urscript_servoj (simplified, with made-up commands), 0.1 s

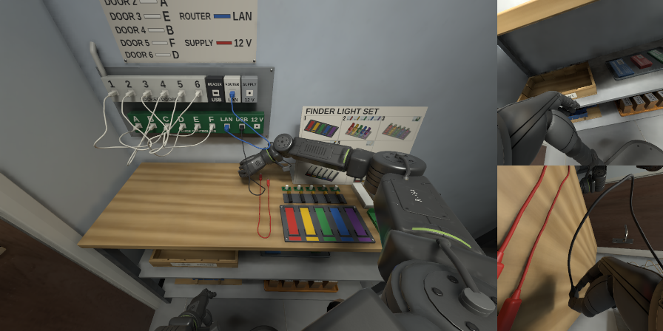R joints 75 58 -86 84 133 -46 -126, 592 -219 869, 65 26 -71, -38 92 -1, 6, tips 13 26 104, 13 50 105, 6 38 53, -8 35 47, -18 35 43. L joints -29 3 -26 126 0 -68 23, 265 16 661, -23 -32 -92, -97 13 20, 81, tips 13 10 103, 18 -89 104, 3 -90 105, -11 -90 102, -24 -88 86. Torso joints 647. Base. Head -24 40. Camera 130 -36 1327, 70 -31 -64, -41 -91 0
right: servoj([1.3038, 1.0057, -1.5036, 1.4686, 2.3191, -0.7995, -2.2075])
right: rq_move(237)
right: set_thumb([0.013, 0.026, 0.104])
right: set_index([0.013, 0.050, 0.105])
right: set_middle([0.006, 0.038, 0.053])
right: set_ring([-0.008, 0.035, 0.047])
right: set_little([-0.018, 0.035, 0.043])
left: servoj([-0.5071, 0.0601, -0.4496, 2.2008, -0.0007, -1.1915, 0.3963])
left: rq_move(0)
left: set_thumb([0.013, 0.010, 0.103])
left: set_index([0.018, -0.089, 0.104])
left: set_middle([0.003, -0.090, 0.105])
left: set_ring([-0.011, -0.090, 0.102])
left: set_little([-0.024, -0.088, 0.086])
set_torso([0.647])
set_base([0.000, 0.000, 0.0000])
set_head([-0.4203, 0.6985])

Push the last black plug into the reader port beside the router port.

right: servoj([1.3217, 1.1383, -1.5473, 1.6227, 2.2218, -0.6093, -2.0012])
right: rq_move(255)
right: set_thumb([0.014, 0.037, 0.102])
right: set_index([0.015, 0.040, 0.101])
right: set_little([-0.018, 0.034, 0.044])
set_base([0.000, 0.000, -0.0001])
set_head([-0.4190, 0.6989])
